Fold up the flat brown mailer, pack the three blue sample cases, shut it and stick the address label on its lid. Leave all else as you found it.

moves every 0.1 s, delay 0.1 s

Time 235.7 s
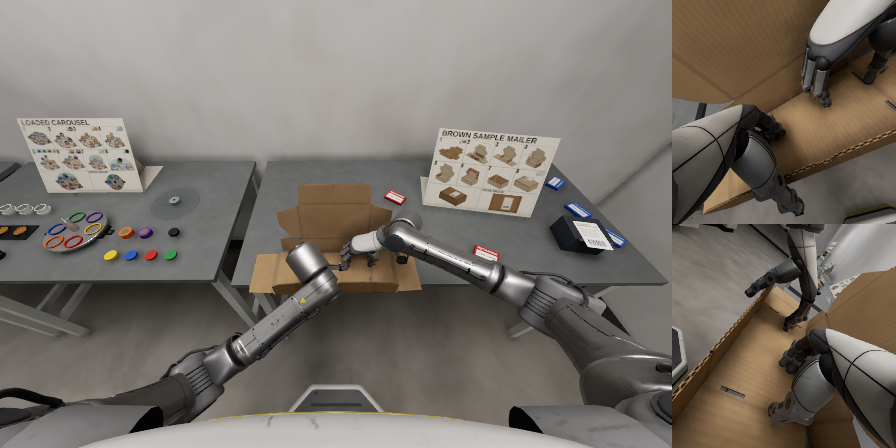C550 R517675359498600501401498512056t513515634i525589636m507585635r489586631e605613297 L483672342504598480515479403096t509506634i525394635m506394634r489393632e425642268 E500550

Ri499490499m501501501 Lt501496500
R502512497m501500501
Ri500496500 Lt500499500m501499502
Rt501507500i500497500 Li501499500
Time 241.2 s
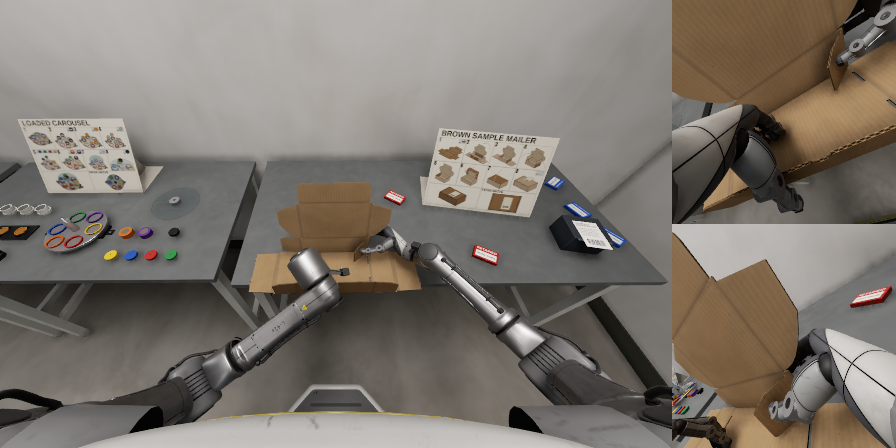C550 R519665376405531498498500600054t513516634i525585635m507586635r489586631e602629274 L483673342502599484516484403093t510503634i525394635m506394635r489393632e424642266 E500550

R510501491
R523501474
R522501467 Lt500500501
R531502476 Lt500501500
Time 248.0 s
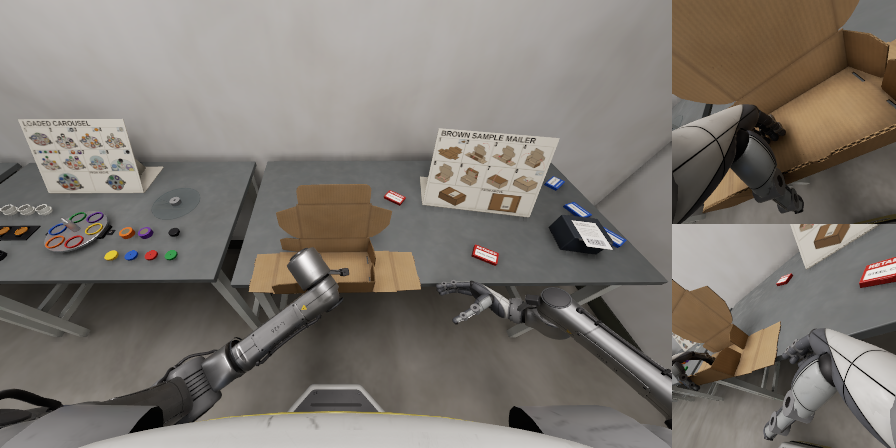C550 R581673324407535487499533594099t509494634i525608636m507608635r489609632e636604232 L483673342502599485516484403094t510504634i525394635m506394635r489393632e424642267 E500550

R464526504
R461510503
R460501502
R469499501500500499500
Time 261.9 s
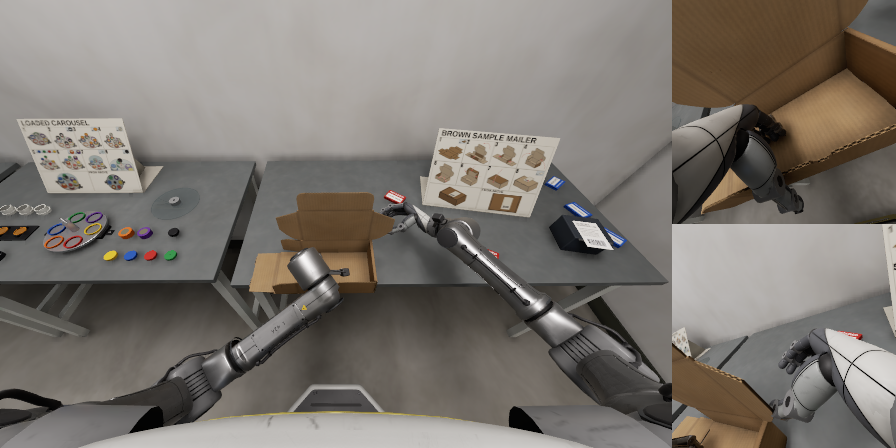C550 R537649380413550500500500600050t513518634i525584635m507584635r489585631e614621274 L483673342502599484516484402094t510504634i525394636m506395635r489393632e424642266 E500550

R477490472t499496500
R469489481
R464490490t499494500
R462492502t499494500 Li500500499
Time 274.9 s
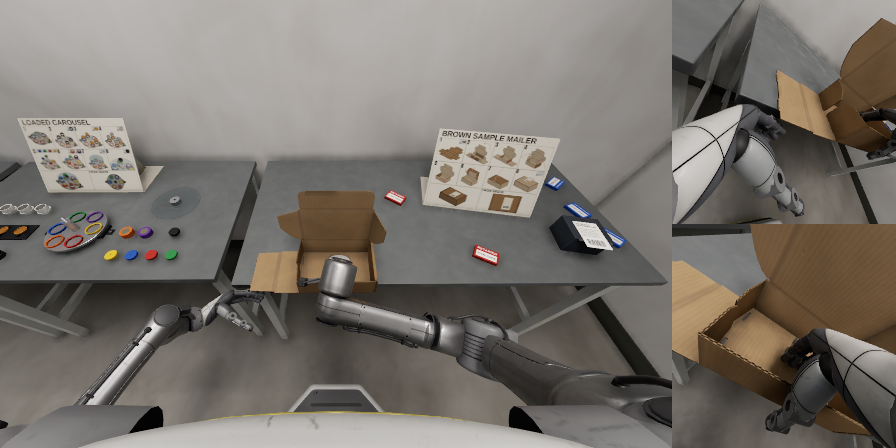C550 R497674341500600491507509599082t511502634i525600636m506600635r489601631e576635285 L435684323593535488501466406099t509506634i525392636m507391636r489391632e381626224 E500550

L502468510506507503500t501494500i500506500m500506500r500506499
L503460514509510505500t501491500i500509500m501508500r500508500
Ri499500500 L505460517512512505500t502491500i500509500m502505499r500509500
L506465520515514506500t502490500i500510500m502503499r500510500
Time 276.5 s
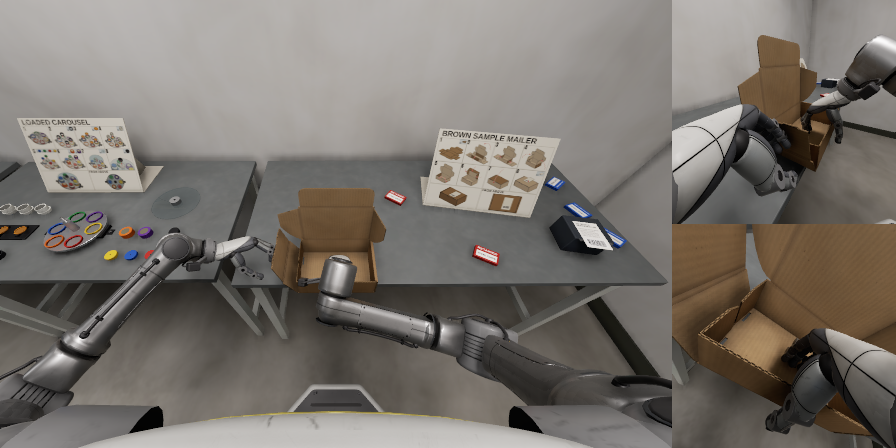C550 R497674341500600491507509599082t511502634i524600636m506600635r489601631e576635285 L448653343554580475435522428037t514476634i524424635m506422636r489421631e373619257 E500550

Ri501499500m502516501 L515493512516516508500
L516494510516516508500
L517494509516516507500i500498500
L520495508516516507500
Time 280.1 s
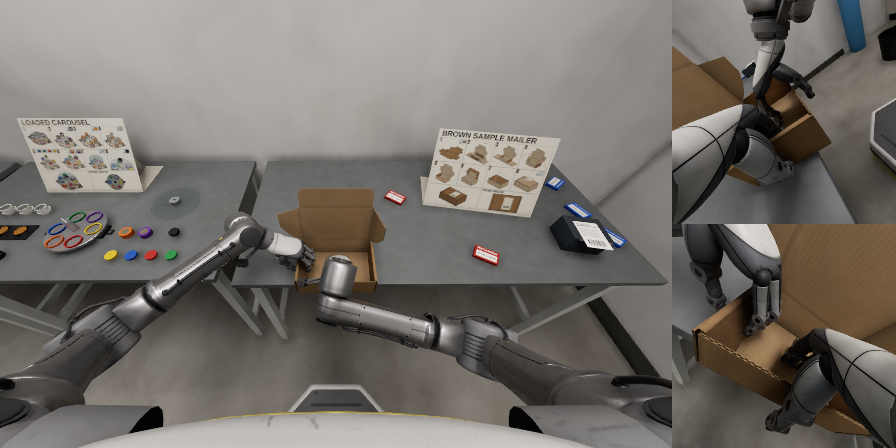C550 R497674341500600491507509599082t511502634i525600635m506600635r489601631e576635285 L467670352510599501401510496029t517461634i525416636m506415636r489416632e386619284 E500550

Lt500498500i500501500r500502499
Lt500498500i499500500
Lt500498500r500501499
Lt500498500
Lt500498500
Lt500498500m500501499r500501500
Ri501500500m502517501 Lt500498500i501500500r500501500
Lt500498500r500501500
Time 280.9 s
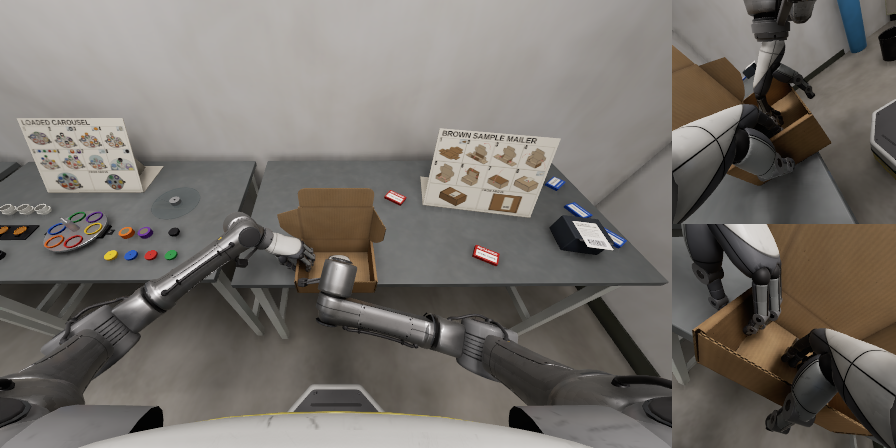C550 R497674341500600491507509599082t511502634i525600635m506600635r489601631e576635285 L466670352510599501401510496025t517456634i524415635m506415636r489416631e386619284 E500550

L499498500500500497500t500501500m500501500r500501500
L496498500500500492500t500493497i499506500m500503500
Ri500499500 L494498500500500489500t502482492i499513499m500507499r500503499e497504488
L494499500500499489500t503472485i498519496m500511497r500505499
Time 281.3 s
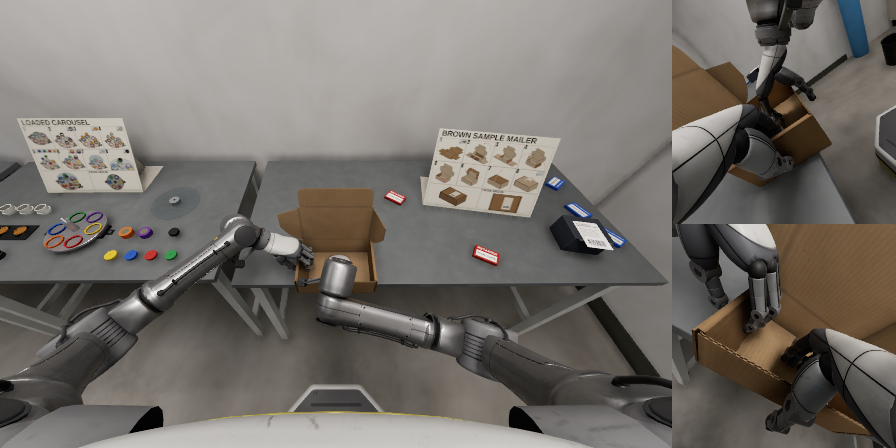C550 R497674341500600491507509599082t511502634i525600635m507600635r489601631e576635285 L466670352517599501402517496020t518452633i525416636m506415636r489415631e385620282 E500550

L495499500500499492500t502477487i498519496m500511497
Lt502478489i498520496m500511497r500506499
Ri499500500 L498497501t501479489
Lt501480489
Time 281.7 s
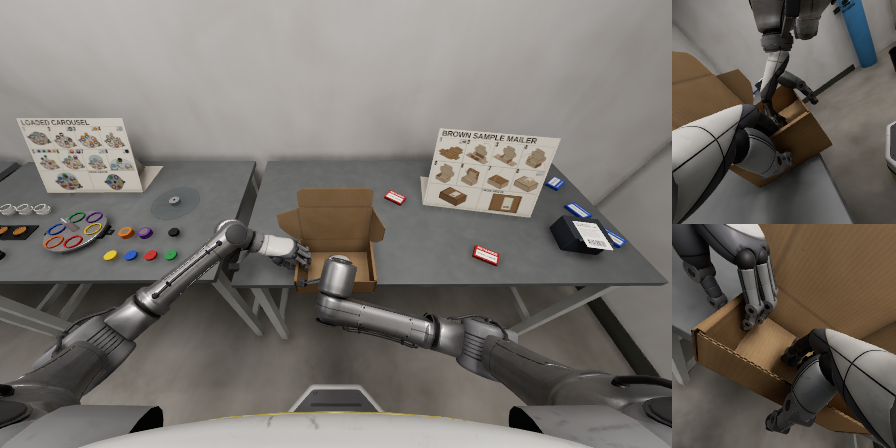C550 R497674340500600491507509599082t511502634i525599635m507601635r489601631e576635285 L465670352525597501403525496015t519448631i524417636m507416635r489415631e385621279 E500550

Rm500516501 Lt501479489
Lt501479488m500510497
Lt501479489r500505499
Lt501479489
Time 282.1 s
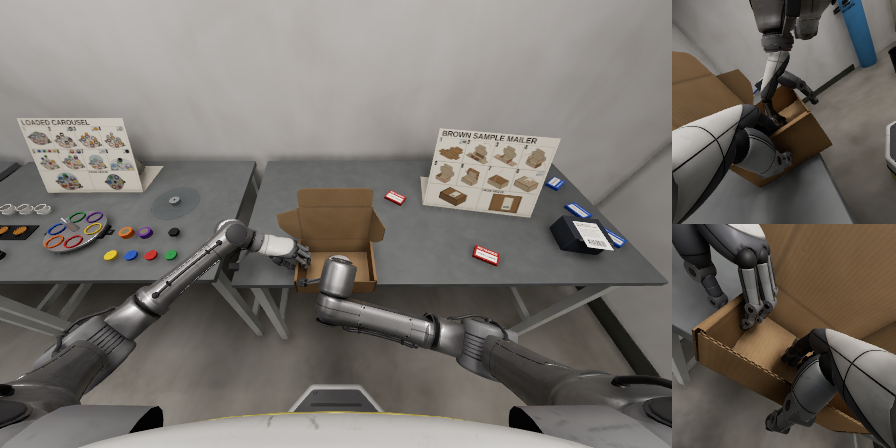C550 R497674340500600491506509599083t511502634i524600635m507601635r489601631e576635285 L465670352525597501403525496013t519448631i524419636m507418635r489417631e385621279 E500550

Ri501501500 Lt501479489
Rm500515501 L500498500500500502500t501479489
L503502500500500509500t501479489
L505506500500500515500t501479489m499509498
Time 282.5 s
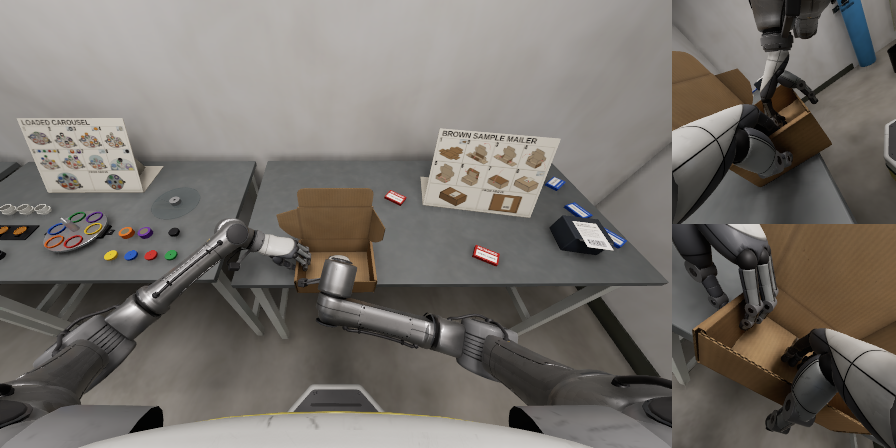C550 R497674341500600491506509599083t511502634i525600635m507601635r489601631e576635285 L465670352523597501403523496012t519448631i524420636m507419635r489418631e385621279 E500550

L506509500499500517500t501478489i499517496r500504500
Rm500513502 L505512500499500513500t501478488
Ri500499500 L501510500499500500500t502475487r500503500
Rm500512502 L496507500500499489500t503475486i499515497r500503500
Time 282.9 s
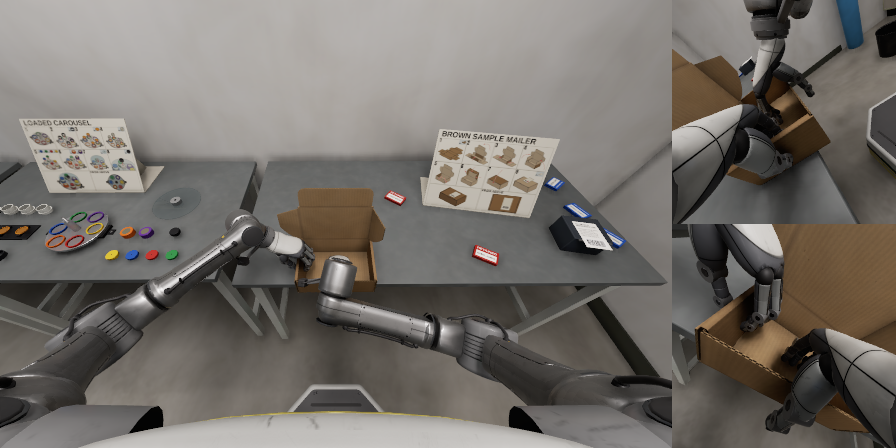C549 R497674341500600491506509599084t511502634i525601635m506603635r489601631e576635286 L466670353506600501400506497012t519450632i524422634m506421634r489420631e387619286 E500550

Rm500511502 L493505500500499483500t503474486r500504500
L493502500500500483500t502476487
L494499502500500486500t502478488i499517496m500509498r500506499
L496497502500499491500t502479489
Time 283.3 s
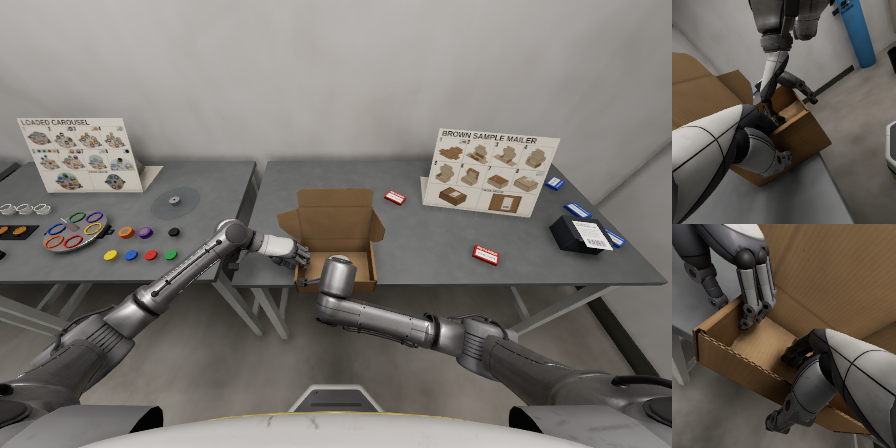C550 R497674341500600491506509599083t511502634i525600635m507600635r489601631e576634285 L465670352528596501404528497010t519446631i525421635m506420635r489419632e385621280 E500550

L497496501501499495500t501480489i498517495m500509497r500507498
L499495500t501481490i498516496m500508497
L499495497t501481490m500507498r500506499
L499495496t501481490
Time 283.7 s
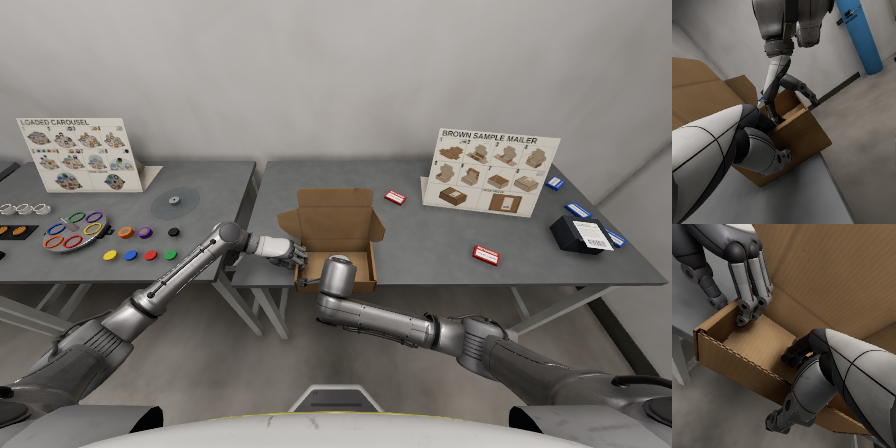C550 R497674340500600491506509599082t511502634i525600635m507600635r489601631e576634285 L464670352534594502406534496004t520444630i524425635m506423634r489422631e385621277 E500550

L499495498t501480490i499515496m500507498
L499496501t501480490m500508498r500506499
Lt501480489m500508497
Lt501479489i498517495m500509497
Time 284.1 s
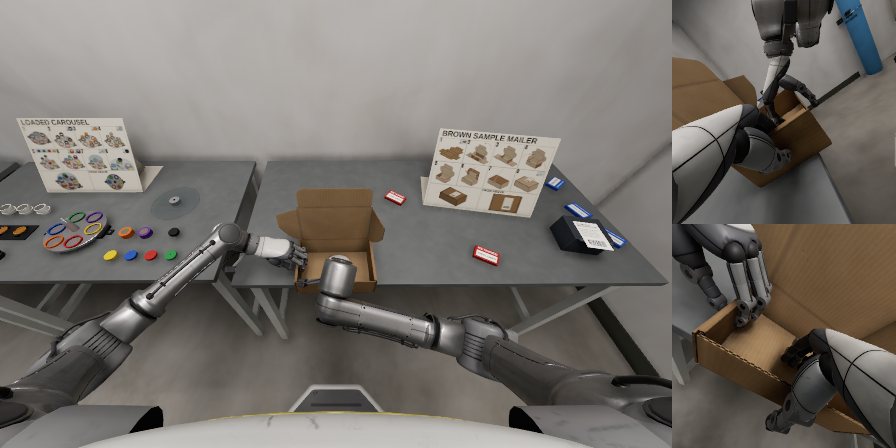C550 R497674340500600491506509599082t511502634i525600635m507600635r489601631e576634285 L464670352534594501406534496004t520444631i525424635m506423635r488422631e384621277 E500550

L500496501t501479489r500507498
Lt501479489
L500497501500500501500t501479489i499517495
Rm499513502 L503499501499500508500t501479489
L506502501499499515500t500479489
L508506501500499518500t500479489
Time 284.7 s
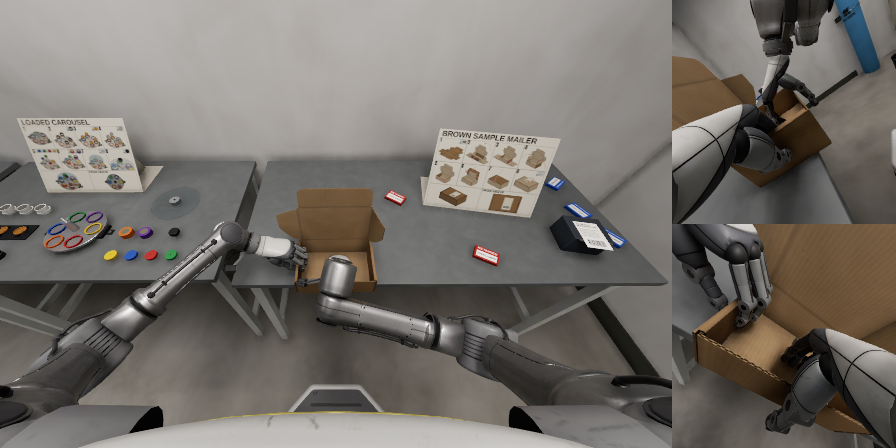C550 R497674341500600491506509599083t511502634i525600635m507600635r489601631e576634285 L464670352529596501404529497004t520444631i525425635m507424635r488422631e385621279 E500550

L509508501500499517500t500479488r501505499
L507510501499499512500t502476486i498515496m500507498r500504500
L505510501499499504500t502475486
Rm500511501 L501508501500500493500t503475486
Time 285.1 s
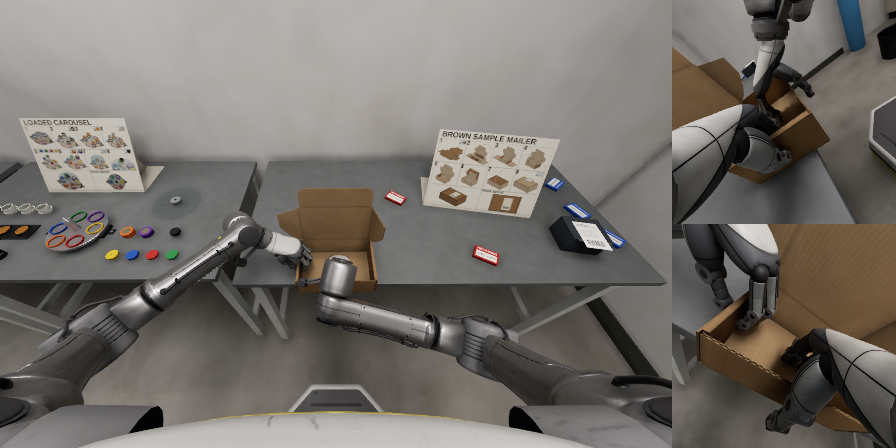C549 R497674341500600491506509599083t511502634i525600635m506602635r489601631e576635286 L466670353507600501400507496003t519446632i525426634m507425634r489424631e386619286 E500550

L497506500500500486500t503475486r500504499
Rm500510501 L495503501500500482500t503475486
L495500501500499483500t502476487
Rm500511502 L496498503500499486500t502477487
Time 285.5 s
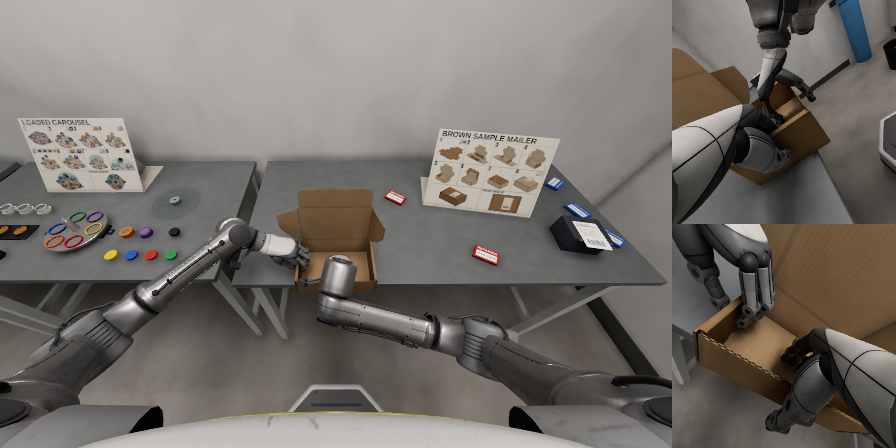C550 R497674341500600491506509599083t511502634i525600635m506600635r489601631e576634285 L465670352524597501403524497003t520444631i524425635m507424634r489423631e384619281 E500550

L497496503501499491500t502478488i499517495m499509497
Ri499500500 L498495502501499495500t502479488r500507498
L498495500t502478488
L499495497t502478488i498517495
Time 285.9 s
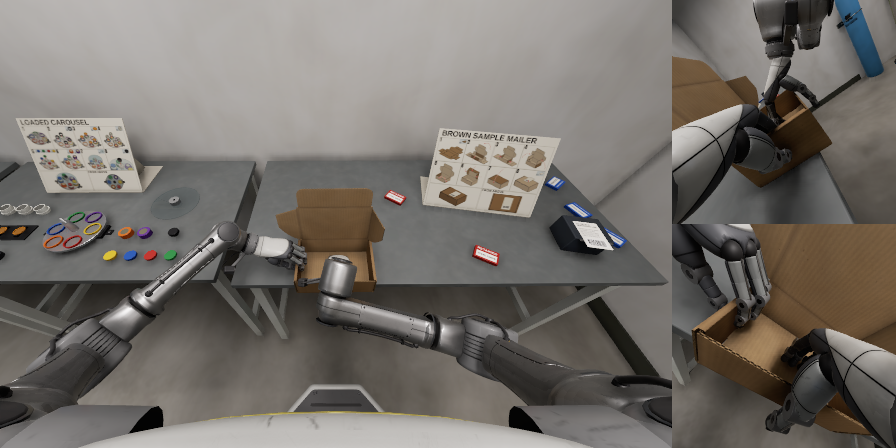C550 R497674340500600491506509599082t511502634i525600635m507600635r489601631e576634285 L464670352536593501407536497004t520444631i525424635m506423635r489422632e384621277 E500550

L499495496t502478488
L499495498t502478488
Rm499512503 L499495502t502478488
Rm498512503 Lt502479488
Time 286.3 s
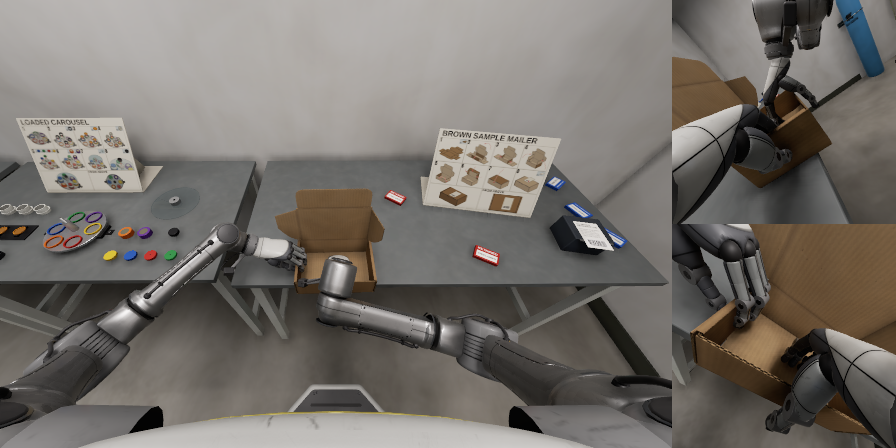C550 R497674340500600490506510599082t511502634i525599635m507600635r489601631e576634284 L464670351535594501407535496004t520444631i524424635m506423635r488422632e384621276 E500550

Lt502479488
Rm498512502 Lt502479488
Lt501479489
L500495501500499500500t501486493i499511497m500506498r500504499
L503496501500499506500t500497499i500503500m500501500r500501500
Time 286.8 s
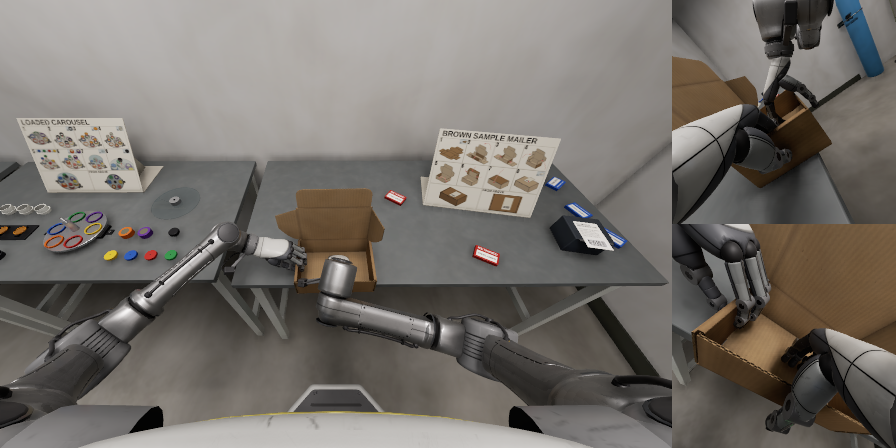C550 R497674340500600491506509599082t511502634i524600635m507600635r489601631e576634285 L464670352535594501406535496004t520444631i525424635m506423635r488422632e384621277 E500550

L507498501500499512500t500501500i500499500m500499500r500499500
Rm498512502 L511499500500499516500
L513502500500499517500i500499500m500499500r500499500
L515504500499499517500t500499499i500498500m500498500r500498500
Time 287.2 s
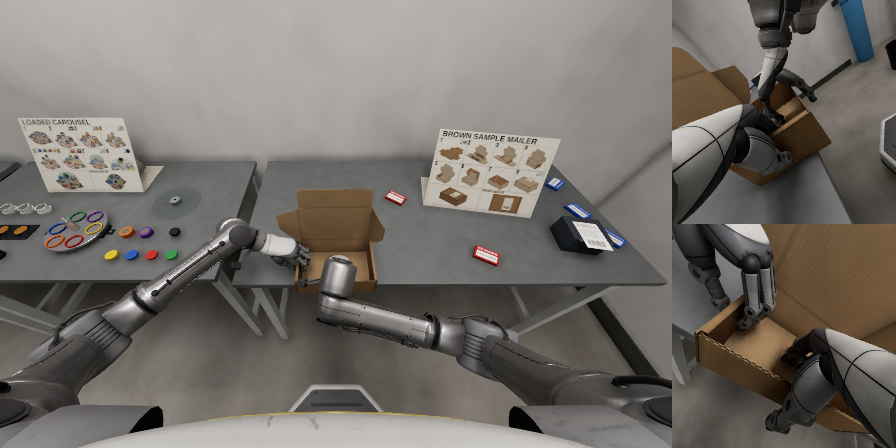C550 R497674341500600491506509599083t511502634i524600635m506601635r489601631e576634285 L466670352517599501402517495009t519448633i525423635m506422635r488421632e384619281 E500550

Rm499511502 L514498499499498515500t500499498i500496500m500496500r500496500
L511479499500499509500t499508499i500493500m500493500r500493500
Rm499511502 L504462499t497517498i500490500m500491500r500491500
L494455499t496525498i500489500m500489500r500490499
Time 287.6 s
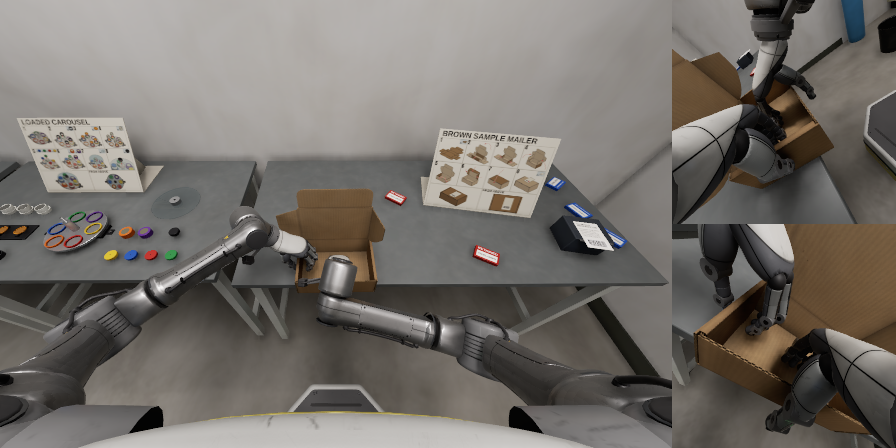C550 R497674341500600491506509599082t511502634i524600635m506600635r489601631e576634285 L468665352500600501400500494027t517460634i525417635m506416635r488415632e387617287 E500550

Rm499511501 L486465499t496525499i500490500m500490500r500492499
L481487499499500500500t498512501i500495500m500495500r500496500
L482505499i500499500m500499500r500499500
Rm499510502 L489516499t500498501i500502500m500502500r500502500
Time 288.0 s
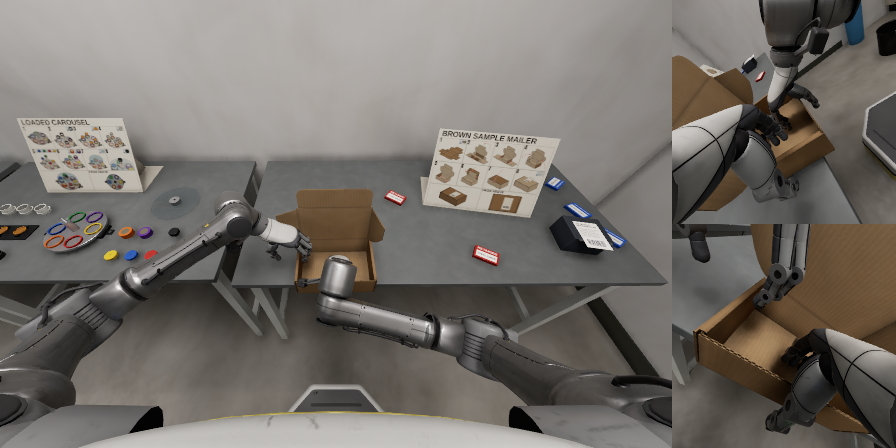C550 R497674341500600491506509599083t511502634i524599635m506601635r489601631e576634285 L462655351500600501400500494062t513484633i525406635m506406635r488406631e381611288 E500550

L497516500i500503500m500503500r500503500
Ri501501500 L501510500i500503500m500503500r500503500
Rm499509502 L500501500i500504500m500504500
L499486500m500504500r500503500
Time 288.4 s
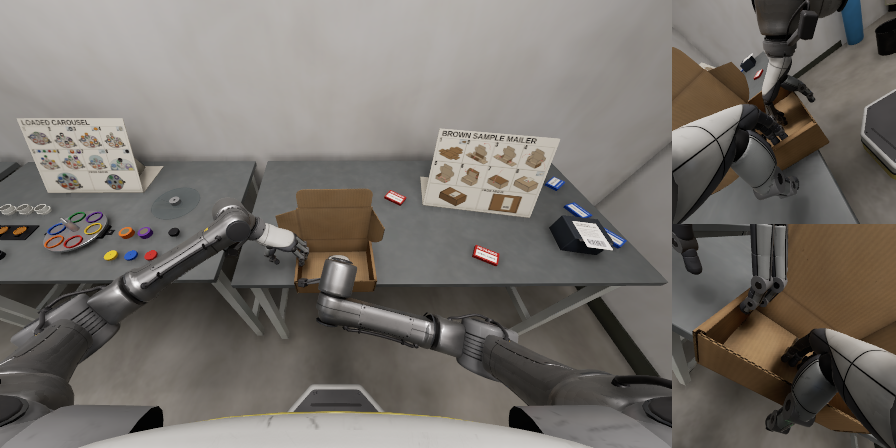C550 R497674341500600491506509599083t511502634i525600635m507601635r489601631e576634285 L460659351501600500400501494059t513483634i525408635m506407635r488407631e380612286 E500550

L497477501498497500500i500504500r501504500
L490479503493489497500m500504500
Rm499509503 L485488506488481494500i500501500m500501500r500501500
Ri499500500 L482493507485476493500r500501500
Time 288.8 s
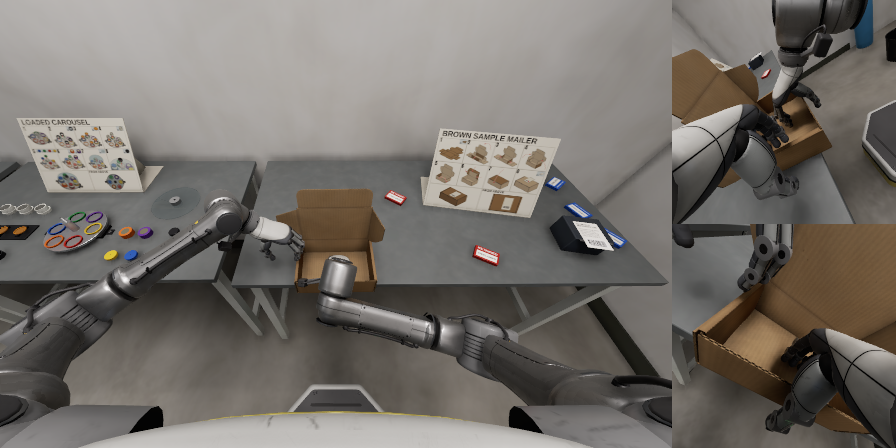C550 R497674341500600491506509599083t511502634i525600635m506601635r489601631e576634285 L458652352504600494401503484055t513483634i525411635m506411635r489411631e377610286 E500550

L482494507485476493500i500501500m500501500r500502500
L482494507485476493500i500502500m500502500e495504486
L482495507485476493500i500503500m500503500r500503500
Ri501500500 L482495508486476492500i500503500
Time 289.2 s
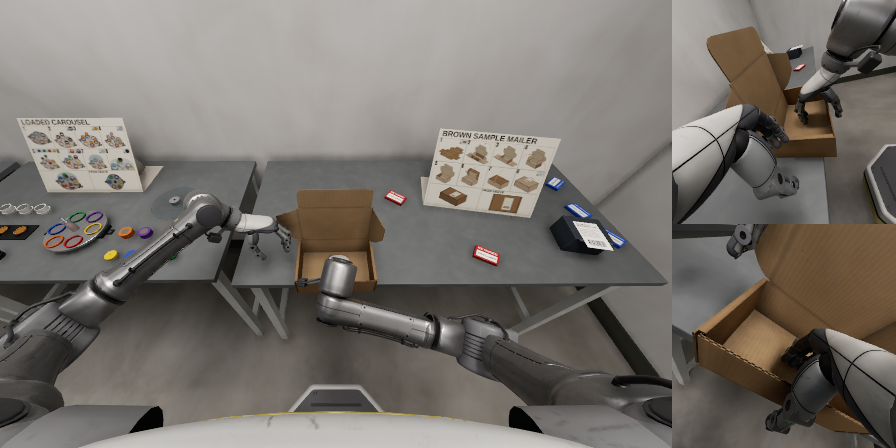C550 R497674341500600491506509599083t511502634i524600635m506600635r489601631e576634285 L451650354519595477413505450054t513482634i525413635m506412635r489413631e375610281 E500550

L483495509487476491500i500503500m500503500
L486496511488476490500
L489498514489476488500
Rm499509502 L492499517490477487500
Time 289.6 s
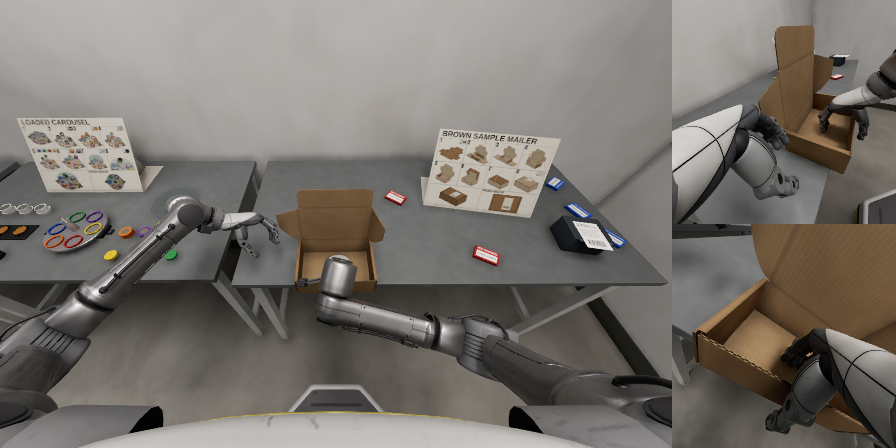C550 R497674341500600491506509599083t511502634i525600635m506600635r489601631e576634285 L445647358541586470436504423050t513482634i525416635m506415635r489415631e373611275 E500550

L495500519492477486500
L497501521493477485500
L499502522495477484500
L499502522495476484500
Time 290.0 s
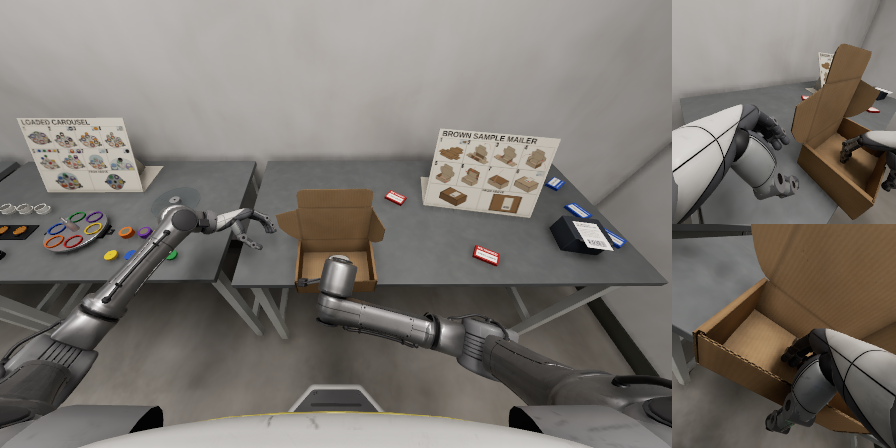C550 R497674341500600491506509599083t511502634i525600635m506601635r489601631e576634285 L443647366567571478465504406050t513482634i525416635m506416635r489415631e376617270 E500550

L501503525495477484500
L505504533495478485500
L514505539496482488500
Rm499508502 L531505535498489493500
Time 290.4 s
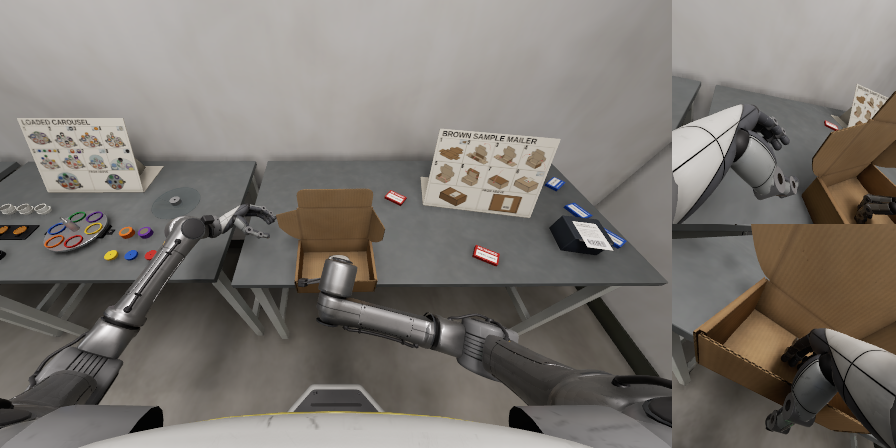C550 R497674341500600491506509599083t511502634i525600635m506601635r489601631e576634285 L444648379585553498497501400050t513482634i525416635m506416635r489415631e384625268 E500550

L540505521
L531503496
L517501475
L508498464
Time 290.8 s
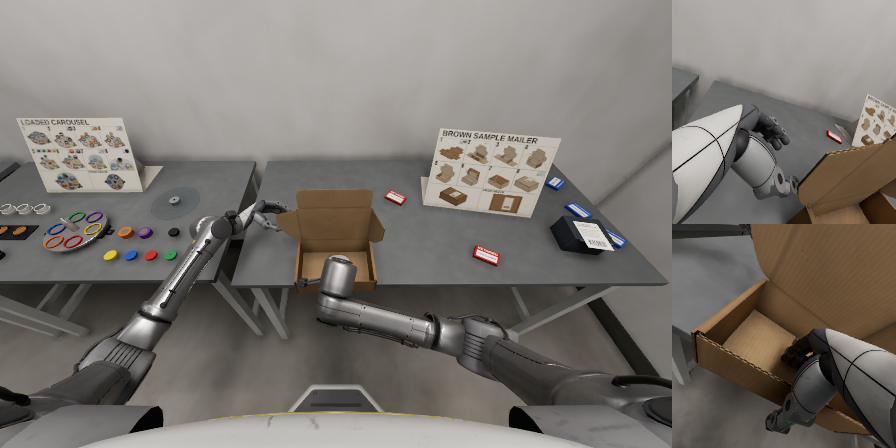C550 R497674340500600491506509599082t511502634i525600635m507600635r489601631e576634284 L456649383587550502503500400050t513482634i525416635m506416635r489415631e394630272 E500550

L508495465
L514492469
Ri499499500 L521490474t499505501
L527488480t499506501
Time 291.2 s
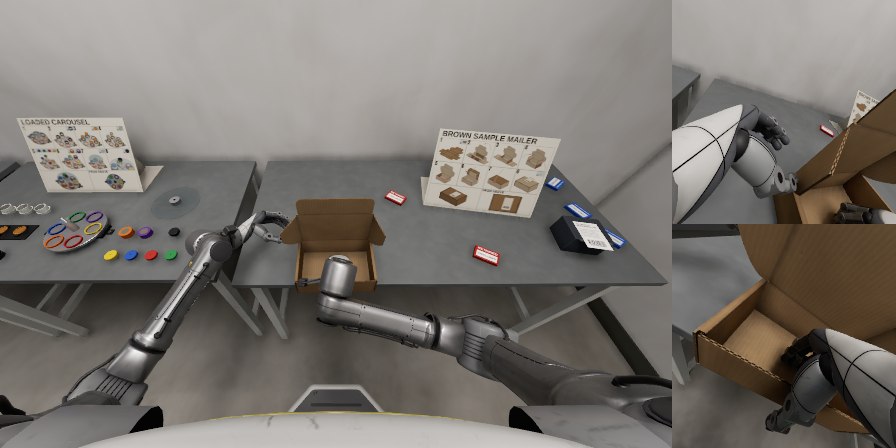C550 R497674341500600491506509599083t511502634i525600635m506601635r489601631e576634285 L460647370586550503503500400046t514478633i525416635m506416635r489415631e394633260 E500550

Rm500508503 L528489487t499506501
L519493494t499505501
Lt499504500
hold
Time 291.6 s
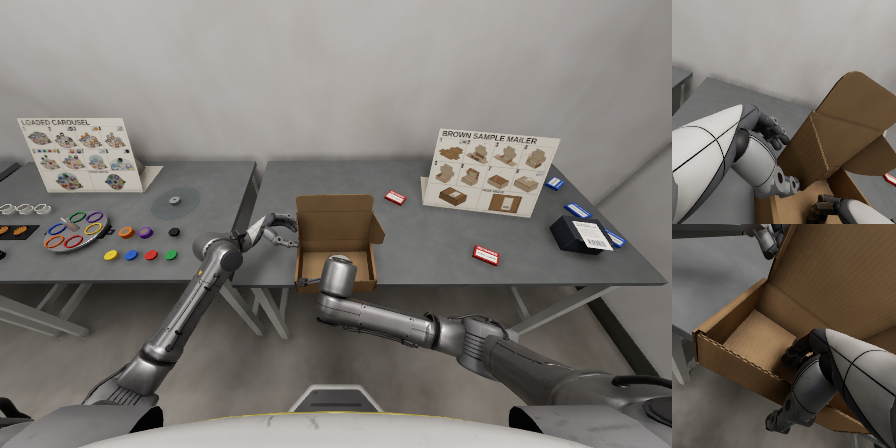C550 R497674341500600491506509599082t511502634i524600635m507600635r489601631e576634285 L468643366586550503503500400052t513484635i525416635m506416635r489415631e399637256 E500550

Lt500501500
hold
Lt500499500
L503499500
Rm499508503 Lt500498500
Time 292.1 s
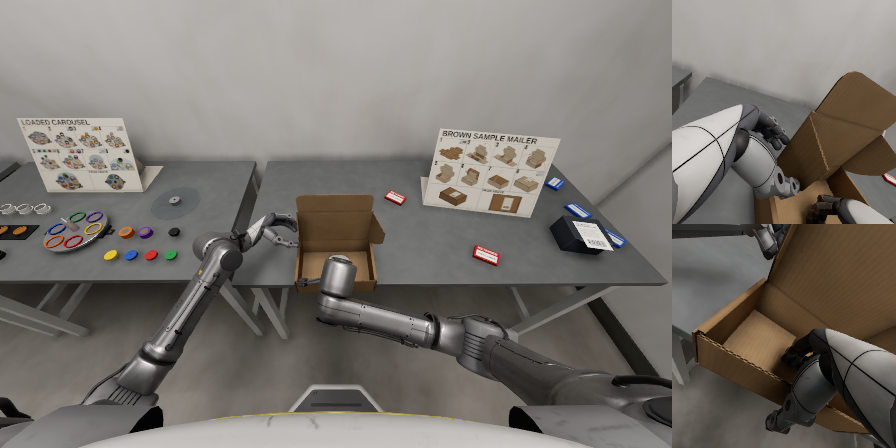C550 R497674341500600491506509599082t511502634i524600635m507600635r489601631e576634285 L468643366587550502503500400053t513485634i525416635m506416635r489415631e399637257 E500550

hold
Lt500498500
hold
Li500501500m500501500
Rm499508502 L505500501t501496500i500504500m500504500r500504500
L511499502t501494500i500505500m500505500r500505500
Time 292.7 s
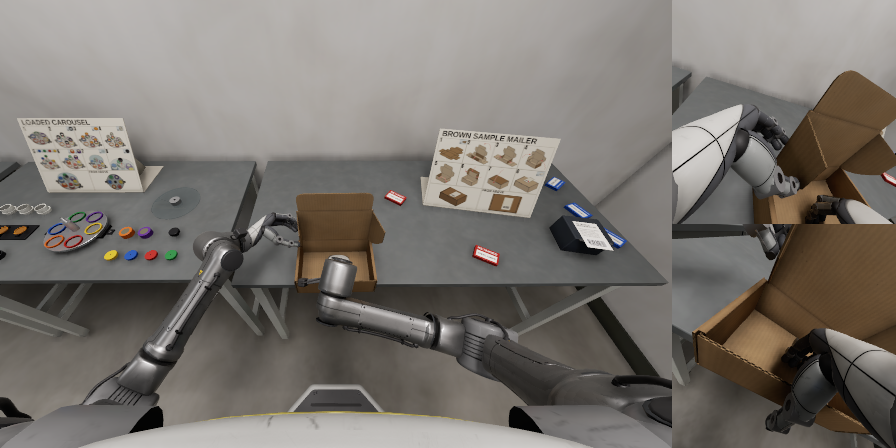C550 R497674341500600491506509599082t511502634i524600635m507600636r489601631e576634285 L468643366587550502503500400051t513484634i525416635m506416635r489415631e399637257 E500550

L515499503i500505500m500505500r500505500
L517499503t501495500i500499500m501500500r500505500
L515500504t501494500m500499500r500505500
L512500504t501494500r499500500
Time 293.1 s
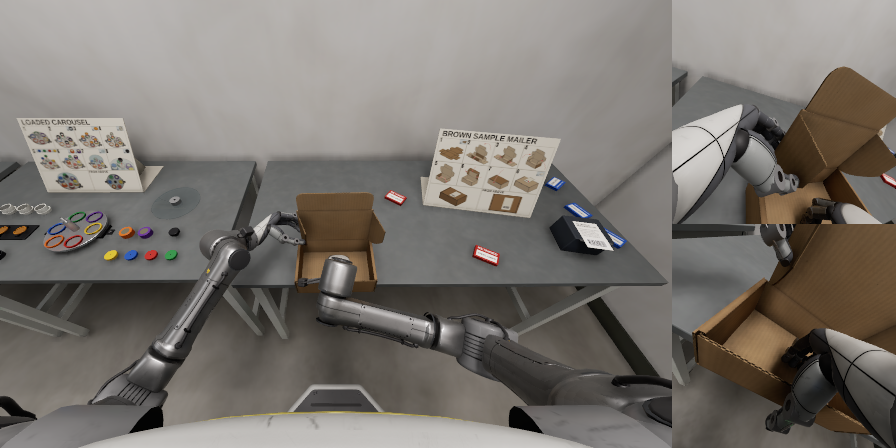C550 R497674341500600491506509599082t511502634i524600635m506600635r489601631e576634285 L473643367587550502503500400043t514480635i525420636m506420636r489421631e403638258 E500550

L510500503t500497500i500502500m500502500r500501500
L508500503t500494498i500506499m500503499r500501500
Rm499508502 L507500504t500494498i500507499m500504499r500501500
L506500504t500494499m500503500r500501500
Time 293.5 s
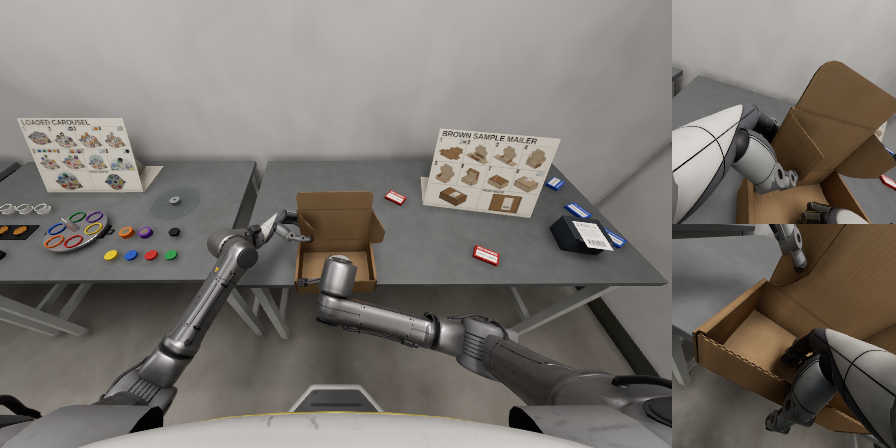C550 R497674341500600491506509599082t511502634i524600635m506600635r489601631e576634285 L476643368587550502503500400037t514474634i525421635m507421635r489423631e406639260 E500550

L505500503t500496500m500502500
L504500503t500496500i500502500m500502500r500501500
L504500504t500496499i500502500m500502500
L504500504t500497499i500503500m500502500r500501500
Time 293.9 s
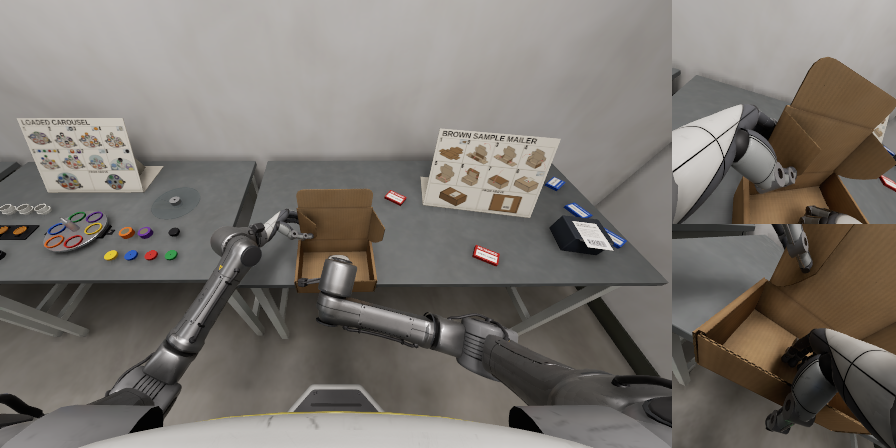C550 R497674341500600491506509599082t511502634i524600635m506600635r489601631e576634285 L478643370587550502503500400029t515470634i525425635m506424635r489424631e407639262 E500550

L503501504t500497499m500502500
L503500503t500497500
L502500503t500497500i500501500m500501500r500501500
L502500502t500497500i500501500m500501500
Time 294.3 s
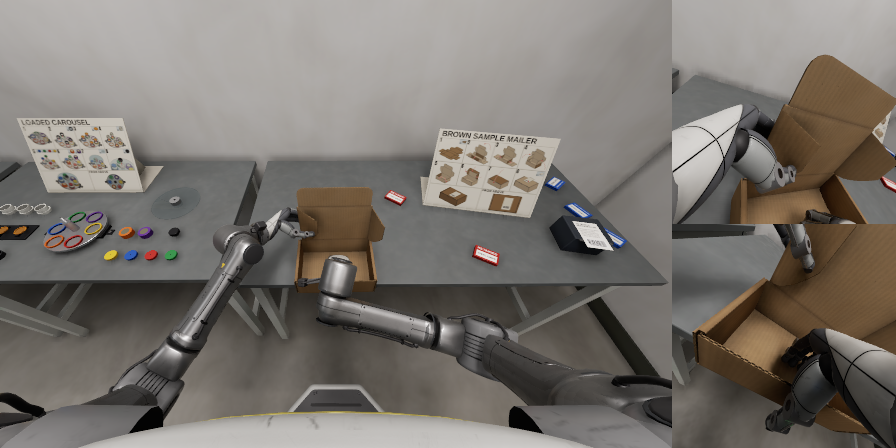C550 R497674341500600491506509599082t511502634i524600635m506600635r489601631e576634285 L479643371587550502503500400024t516468633i525428635m506426635r489424631e408639263 E500550

Lt500497500i500502500m500502500
L501500501r500501500
Lt500496499i500503500m500502500
L501500501t500494499i500504500m500502500
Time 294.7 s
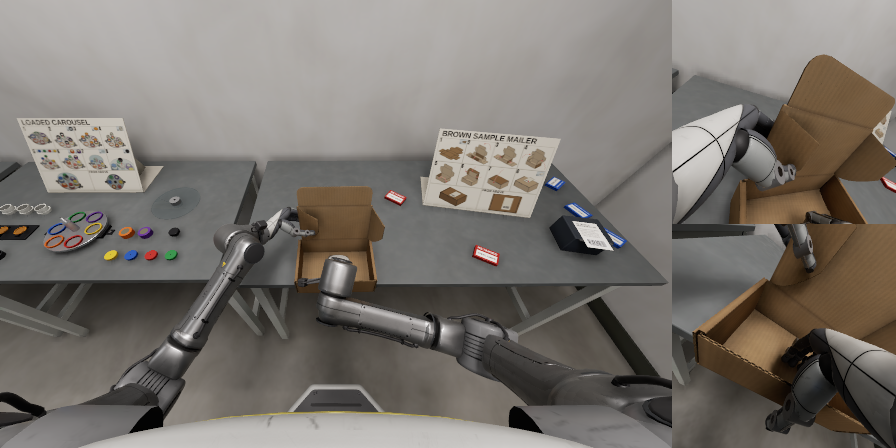C550 R497674341500600491506509599082t511502634i524600635m506600635r489601631e576634285 L479643372587550502503500400021t516466633i525429635m506428635r489425631e408639264 E500550

Lt500493498i499504499m500502499r500501500
Lt500492498i499505499m500503499
Rm500507502 Lt500492498i499505499r500501500
Lt500492498i500506499m500502500r500502500
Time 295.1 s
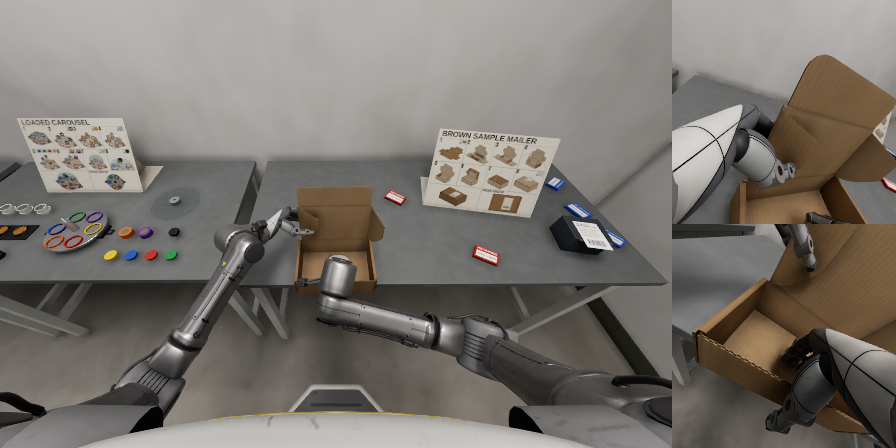C550 R497674341500600491506509599082t511502634i524600635m506600635r489601631e576634285 L479643372587550503503500400016t516463633i524431635m506431634r489427631e408639264 E500550

L501500500t500492498i500506498m500503500
Lt500492498i500506498r500502500
Lt499492498m500503500
Rm499508502 Lt499497499i500503500m500501500
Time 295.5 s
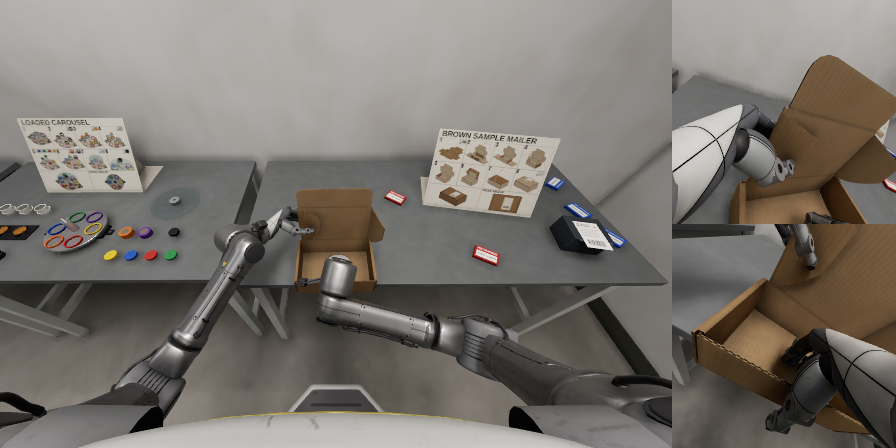C550 R497674341500600491506509599082t511502634i524600635m507600635r489601631e576634285 L479643372587550503503500400008t517459632i525435634m506434634r489429631e408639264 E500550

L500500499t500502500i500499500m500499500r500499500
Lt500503500i500498500m500498500
Ri501500500 L500500498m500498500r500498500
Rm499507502 Lt500501500i500499500m500498500r500498500
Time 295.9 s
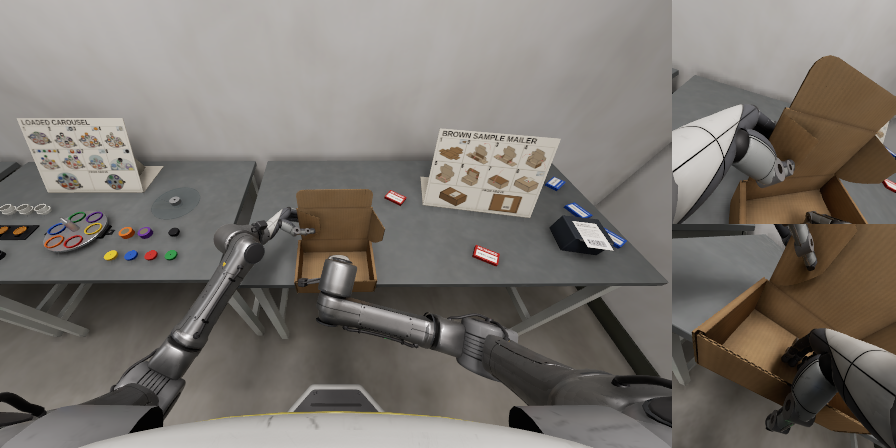C550 R497674341500600491506509599082t511502634i524600635m507601635r489601631e576634285 L479643372587550503503500400011t517461632i525434634m506433634r489429631e408639263 E500550

L500500498t500501500i500499500m500498500r500498500
L499500497t499504500i500496500m500495500r500495500
L494500494t498512501i499490500m500492500r500492500
L489500490t497519501i499485500m500489500r500490500
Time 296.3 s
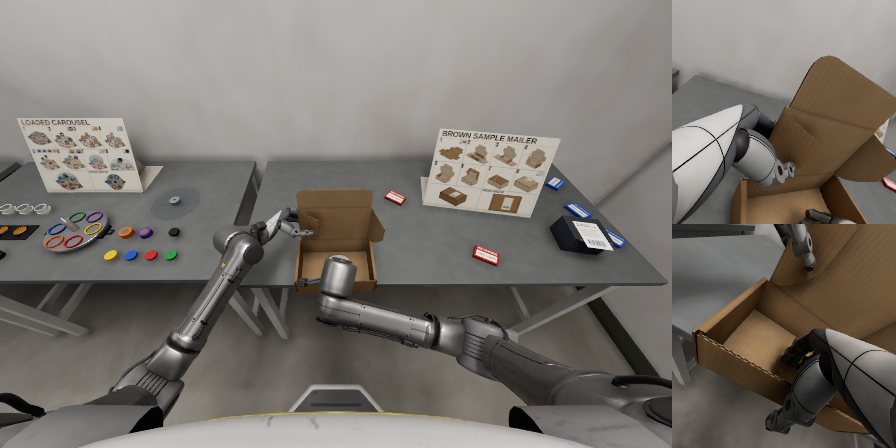C550 R497674341500600491506509599082t511502634i525599635m507600635r489601631e576634285 L478643371587550503503500400018t516464633i525430635m506429635r489425631e408639262 E500550

Ri500501501m498507503 L485500488t497520501i500487501m500491501r500492500
L480500487t497516500i500495501m500494501r500496500e486497485
Ri500501500 L473500488t499506500i500501500r500499500
L467500489t501497500i500502500r500501500
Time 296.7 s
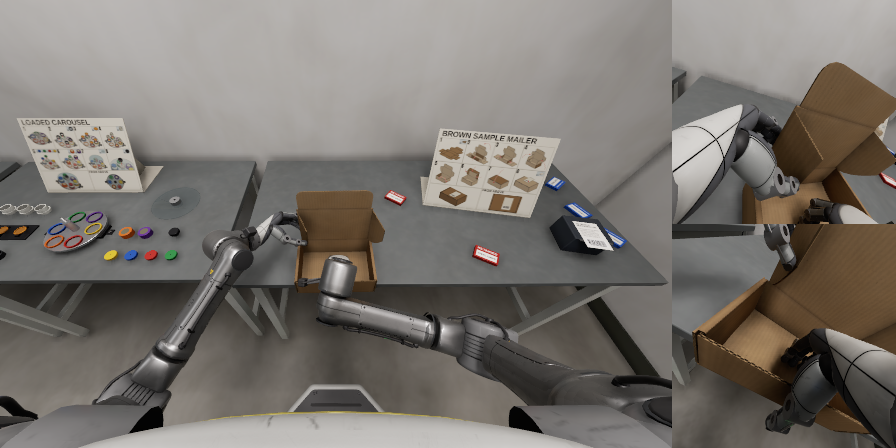C550 R497674341500600491506509599082t511502634i525599636m506601635r489601631e576634285 L472643366587550503503500400054t513486634i525415636m507416636r489415631e403638257 E500550

L460500492t501492500m500502499r500503500
L455500494t501487499i500505499m500503499r500501500
L453500494t501483498i500507499m500505499
Rm499507502 L462500495t500502500i500499500m500499500
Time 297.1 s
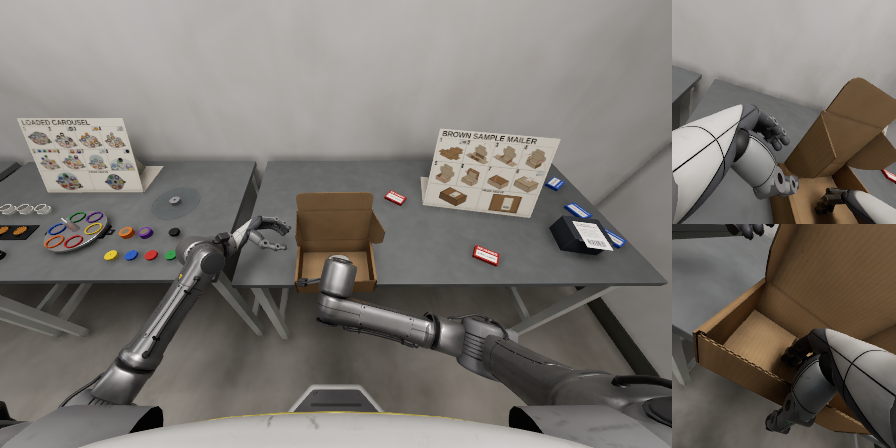C550 R497674341500600491506509599083t511502634i525600636m506600635r489601631e576634285 L456643363587550503503500400046t514480634i525418635m507418635r489417631e391633252 E500550

L481499498
L496499500
L502500500
Rm500507503
